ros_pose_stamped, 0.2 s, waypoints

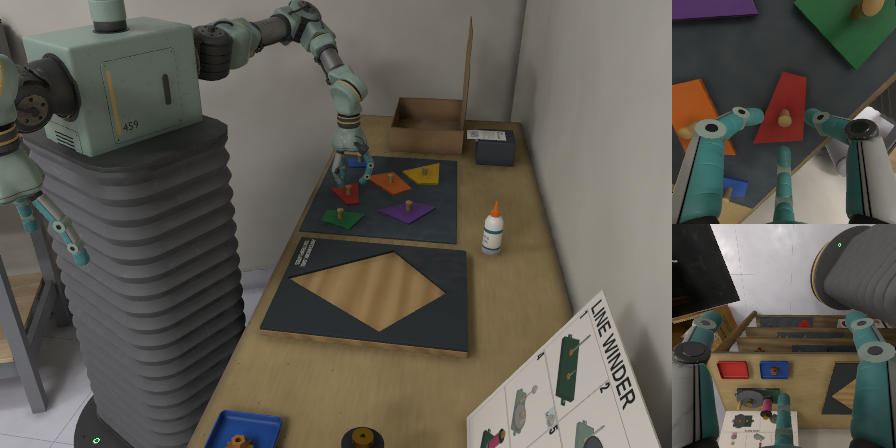R 355 -381 297, 0 0 -100, 0 100 0, 142, tips 0 -82 147, 71 41 147, -71 41 147. L 222 496 57, 0 0 -100, 5 -100 0, 53, tips 0 34 146, 30 -18 147, -30 -18 147. Base. Camera 1135 -649 722, -56 67 -48, 77 64 -1
right_pose: {position: {x: 0.3552, y: -0.3812, z: 0.2970}, orientation: {x: 0.000, y: -1.000, z: -0.001, w: 0.001}}
right_gripper: {position: 0.1421}
right_thumb: {thumb_x: 0.0000, thumb_y: -0.0818, thumb_z: 0.1467}
right_index: {index_x: 0.0707, index_y: 0.0408, index_z: 0.1467}
right_middle: {middle_x: -0.0707, middle_y: 0.0408, middle_z: 0.1467}
left_pose: {position: {x: 0.2221, y: 0.4961, z: 0.0575}, orientation: {x: -1.000, y: -0.024, z: -0.001, w: 0.000}}
left_gripper: {position: 0.0535}
left_thumb: {thumb_x: 0.0000, thumb_y: 0.0341, thumb_z: 0.1465}
left_index: {index_x: 0.0302, index_y: -0.0175, index_z: 0.1469}
left_middle: {middle_x: -0.0304, middle_y: -0.0177, middle_z: 0.1465}
base: {forward: 0.0000, left: 0.0000, turn_left: 0.000}

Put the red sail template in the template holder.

right_pose: {position: {x: 0.3548, y: -0.3812, z: 0.2970}, orientation: {x: 0.000, y: -1.000, z: -0.001, w: 0.001}}
left_pose: {position: {x: 0.2221, y: 0.4961, z: 0.0335}, orientation: {x: -1.000, y: -0.024, z: -0.001, w: 0.000}}
left_gripper: {position: 0.0161}
left_thumb: {thumb_x: 0.0000, thumb_y: 0.0143, thumb_z: 0.1465}
left_index: {index_x: 0.0122, index_y: -0.0066, index_z: 0.1470}
left_middle: {middle_x: -0.0138, middle_y: -0.0079, middle_z: 0.1465}
base: {forward: 0.0000, left: -0.0003, turn_left: 0.000}
